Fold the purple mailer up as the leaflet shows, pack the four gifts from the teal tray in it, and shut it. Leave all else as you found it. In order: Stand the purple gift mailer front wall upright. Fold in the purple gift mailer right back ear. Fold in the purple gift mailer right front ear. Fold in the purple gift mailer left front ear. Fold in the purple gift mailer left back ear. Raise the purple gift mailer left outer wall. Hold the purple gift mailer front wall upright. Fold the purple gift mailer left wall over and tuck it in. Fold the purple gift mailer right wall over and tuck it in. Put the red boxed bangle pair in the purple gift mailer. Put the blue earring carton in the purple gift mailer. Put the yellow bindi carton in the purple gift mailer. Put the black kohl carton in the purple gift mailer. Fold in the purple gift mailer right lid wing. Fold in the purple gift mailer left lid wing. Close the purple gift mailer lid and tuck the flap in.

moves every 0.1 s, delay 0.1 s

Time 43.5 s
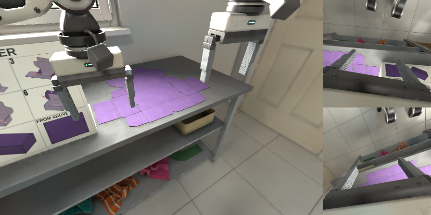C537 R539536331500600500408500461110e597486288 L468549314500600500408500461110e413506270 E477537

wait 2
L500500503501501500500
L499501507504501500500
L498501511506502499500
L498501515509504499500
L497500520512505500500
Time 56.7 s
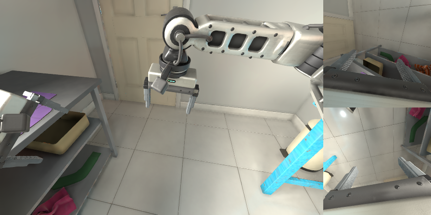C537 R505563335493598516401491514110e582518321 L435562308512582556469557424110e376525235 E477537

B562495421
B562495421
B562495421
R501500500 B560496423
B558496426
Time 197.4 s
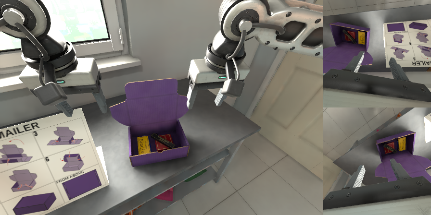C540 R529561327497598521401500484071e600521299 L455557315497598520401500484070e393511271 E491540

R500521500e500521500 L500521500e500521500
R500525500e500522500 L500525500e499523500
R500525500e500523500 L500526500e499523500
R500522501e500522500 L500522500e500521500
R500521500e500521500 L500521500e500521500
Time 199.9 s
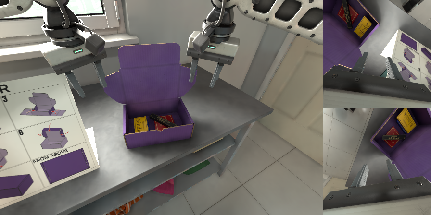C540 R531551348496599510413492549051e589516305 L454550335501599510436509424050e404508280 E491540

R501489535495531503500 L499492532496468496500
R500492536494531502494 L499495533495468496495
R499499536494531501500 L500500533495468497500
R497505535495530500497 L501505531495468498496
R495511529496526500500 L500511526496471498500
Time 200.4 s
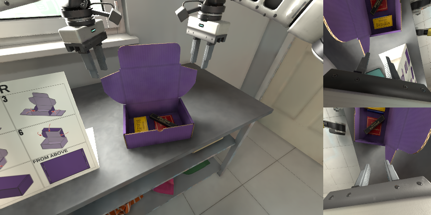C540 R531547367495600500455498589036e571513311 L454548352504600502492502400036e421508290 E491540

R494514521496521500500 L499513520497477499500
R497510512498513499500 L499508511498487500500
R499504504
hold
hold
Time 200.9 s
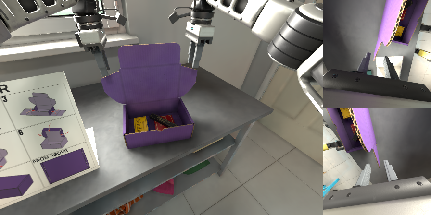C540 R529552375496600496480503598037e561514313 L454552359505600498521497402036e429511293 E491540

R500510501500499501500 L500510502501502500500
R500519500 L501519502501505499500
R500523500500499500500 L501524502500506499500
R499521500501498500464 L502521502500506500464
R499513500 L502513501
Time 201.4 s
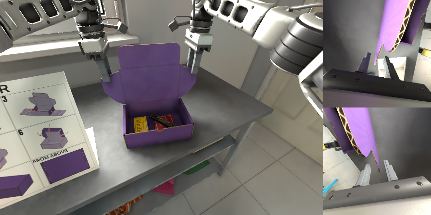C540 R528559375495600497478502598037e564519314 L454560360506600499514498401036e427515293 E491540

R500504500 L501504500
hold
R500500499500502500500 L500500499500498500500
R501500496500511500500 L500500496500488500500
R501500493500520500500 L501500492500478500500
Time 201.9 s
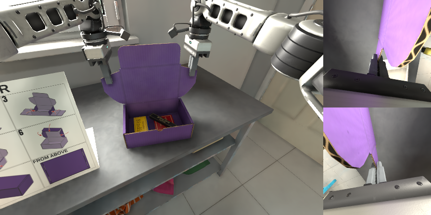C540 R528562374495600497481502598002e566520314 L455562360506600499515498401002e425515293 E491540

R500500491500525500500 L503500491500473500500
R500500491500526500500 L504500491499472500500
R499500491500526500500 L505500491499473500500
R498500492500526500500 L506500492499473500500
R497500492500526499500e507495497 L507500492499472500500
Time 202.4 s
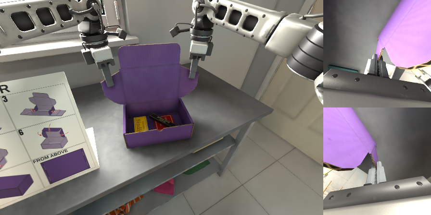C540 R528562369495600500527501596002e573520312 L457562355505600502560499420002e420513291 E491540

R496500492500526499500 L508500493500471500500e498492497
R495499492500526499500 L508500494500472500500
R495500492500526500500 L509500495500472500500
R494500492501528500500 L510500495501472500500
R493500491502529500500 L511501495502471500500
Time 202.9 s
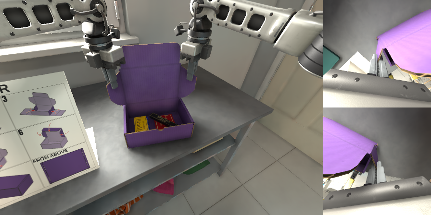C540 R526561365496600503569501572002e576518311 L461561352502600504593499462002e420509290 E491540

R492501491502529501500 L511501495502470500500
R491501492502530501500 L511501496502471500500
R490501494502530501500 L511501498503471500500
R491502494504527502500 L510502497505472500500
R497506489512517504500 L508507492513483501500
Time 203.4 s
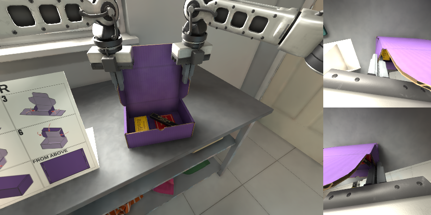C540 R521562361498600509597500526002e578517310 L467562349498600509599500516002e422506289 E491540

R503510484520506505500 L504511485521495504500
R505514481524500505500 L503515481524500505500
R505517482525499505500 L502518481526500505500
R505520483526500505500 L502520482526500506500
R505521485526500505500 L502522484526501506500
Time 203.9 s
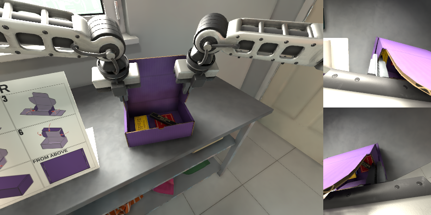C540 R522569352489586549598502518002e598522301 L470569341489586549597499523003e415500283 E491540

R504523488526500505500 L501523487526501506500e516503509
R503523490525500504500 L501524490525500506500
R503516494517500503500 L501517494517500503500
R501506498507500502500 L501507497507500500500
hold
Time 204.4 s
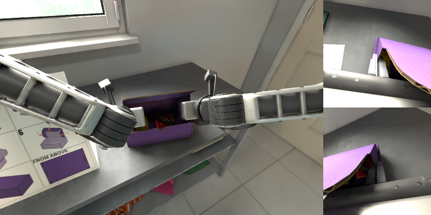C540 R523579346483559579598501520002e603533297 L471579335484559579598499521003e422504288 E491540

hold
hold
hold
R500499501500500500520
hold
hold
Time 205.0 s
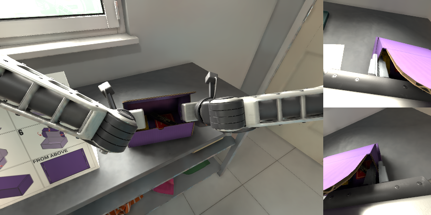C540 R523579346483559579598501520022e603533298 L471579335483559579598499521002e422504288 E491540

hold
R501496494
R505484478e507491495
R512476469499500500500e514485486
R528481480494500498500
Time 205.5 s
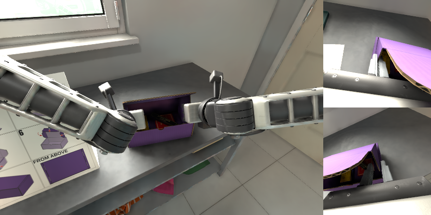C540 R526574339483559579598502520022e607530295 L471580335484559579598499521002e422504289 E491540

R539485496488500497500
R538474508484500496500
R525465517483500496510
R499469530483500496500
R476480539482499496513
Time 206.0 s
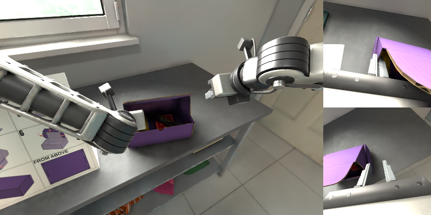C540 R539559345488579560598500520032e613521286 L471580335483559579598499521002e422504289 E491540

R461493540482499496500e446479548
R454504535483500496512
R449514528483500496500
R447522521483500497513
R447529512483500496500
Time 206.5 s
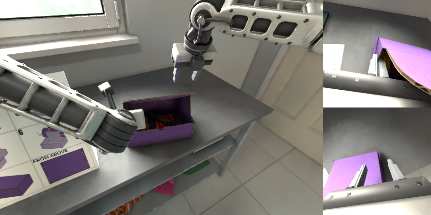C540 R514561362493595529598501521070e580515309 L471579335484559579598499521002e422504288 E491540

R451534505484500496500
R462537499486500497500
R475535496490500498500
R489525497495500499500
R497514499 L500501501500500500520
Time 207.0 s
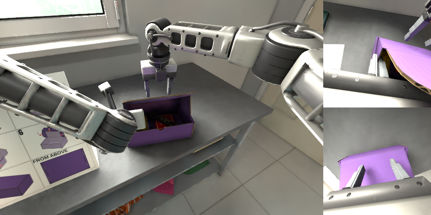C540 R496578362498600507598501522070e555523315 L471579335484559579598499521002e422504288 E491540

hold
hold
hold
L501495494
L504483478
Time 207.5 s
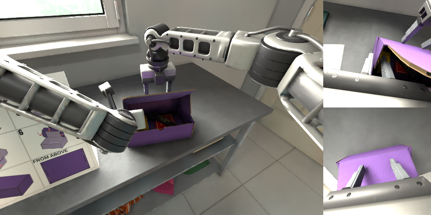C540 R496579362498600507598501522070e556524315 L471579334484559579598499521022e422503288 E491540

L500475467497500499492e494478487
L479482472488499498500
R500503499 L466490480479499496503
R500509496 L481492479473500494500
R502513494 L507491476471500494510
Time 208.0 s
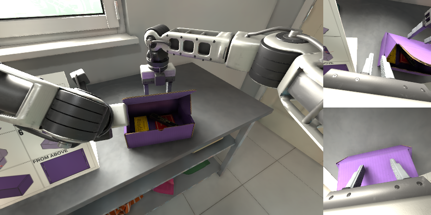C540 R497581361498600507598500522070e557525315 L463570320487579560598499522022e407495275 E491540

R503514495 L530493478471500494500
R501514496 L543499483471501494512e527500518
R500510498 L552511488473501494500
R500506499 L555522493476500495508
L548533497480500496500
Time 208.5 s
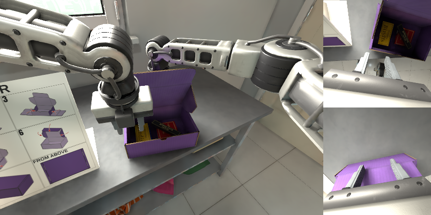C540 R497587360498600507598501521070e558527315 L486573312497599513598500521050e421499286 E491540

L536535500486500497500
R499504497 L518529500489501499500
L504510501
hold
hold
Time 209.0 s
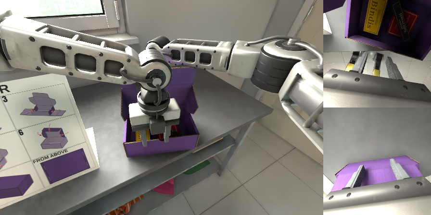C540 R497587360498600507598501521070e558527315 L496582312500600501598500522050e430507292 E491540

L499499498
L499496487
L498491477500500500497
L488483477506502500500
L476477485511505501495
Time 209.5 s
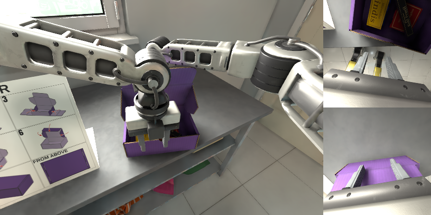C540 R497587360498600507598501522070e558527315 L494578304500600504598499520047e426502289 E491540

L468471504515507503500
L465468522517507504496
L467469536518507505500e475483477
L470473543518507505497e481489481
L475481542516506505500e486496488
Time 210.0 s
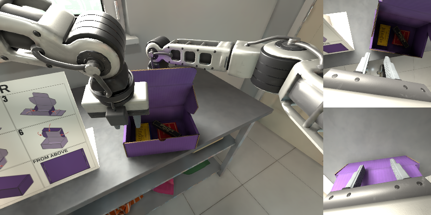C540 R497587360498600507598501522070e558527315 L476562317496593536600502507036e412492277 E491540

L480489536513504504500e490500494
L490495521508503502500
L497499507503501501500
hold
hold
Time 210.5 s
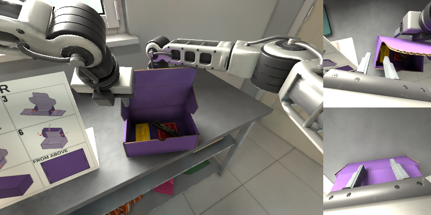C540 R497587360498600507598501522070e558527315 L471559327494588548600505503036e409492275 E491540

L500510504500499499500
L500519509500498499500
L500522511499497499500
L500520511499497499464
L500513506500499499500
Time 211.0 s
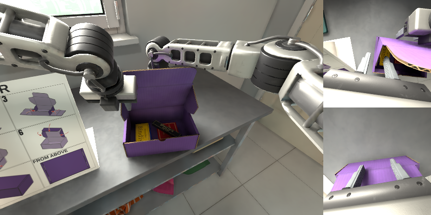C540 R497587360498600507598501522070e558527315 L471567331493588547600504507035e411497279 E491540

hold
L499500500
R500499502
R502493508
R505484514 L500500500
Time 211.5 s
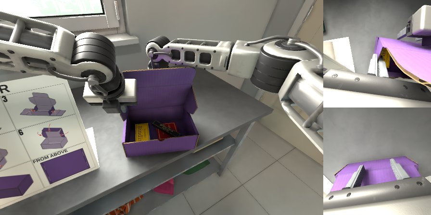C540 R498586361498600507598500522070e557527315 L471569332494588547600503507002e411498280 E491540

R514475513502499500500
R524468509505499500493
R532460504507499501500
R534455499507499501492
R535453494507499501500
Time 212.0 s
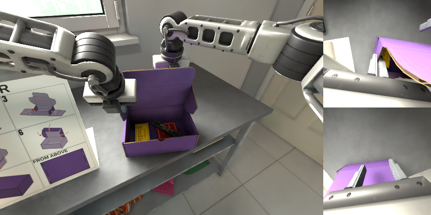C540 R511567365497599516597499523055e570518313 L471569332494588547600504507002e411498280 E491540

R536454490507499501493
R538458485507499500500
R539462480507499500492e542484476
R539469473507499501500
R538479465506499501496
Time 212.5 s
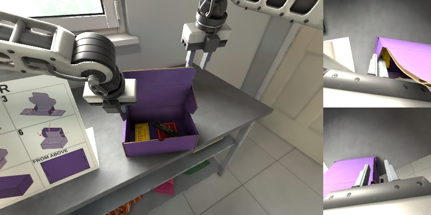C540 R532544355494595530597498525040e594509301 L471569332494588547600503507002e411498280 E491540

R530495458506499500500
R517511454507499500500
R496525460507499501500
R477533471506499501500
R468533487505499500500
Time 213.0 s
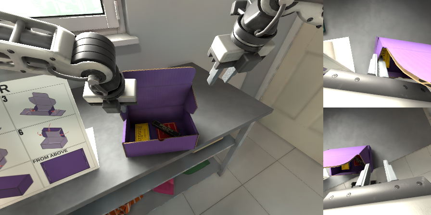C540 R536551335493590543596495526036e608514291 L471568332494588547600504507002e411498280 E491540

R469527500505499500500e481500519
R481516503
hold
hold
hold
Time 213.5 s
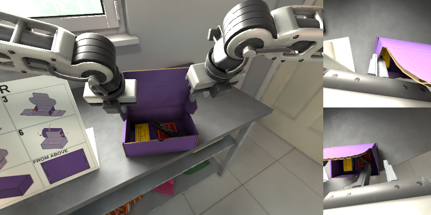C540 R527559334492588547596494527036e603514296 L471569332494588547600504507002e411498280 E491540

R499509506
R498518511499499500500
R497522513
R497520512499499499464
R498512507
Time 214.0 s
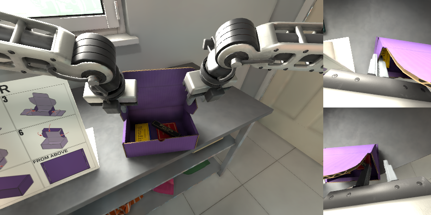C540 R526567339492589546596494528032e601518298 L471569332494588547600504507002e411498280 E491540

R500504502
hold
R501500499500502501500 L500500500500499499500
R497500499500510504500 L501500501500494497500
R494501498500516507500 L503499501500489495500
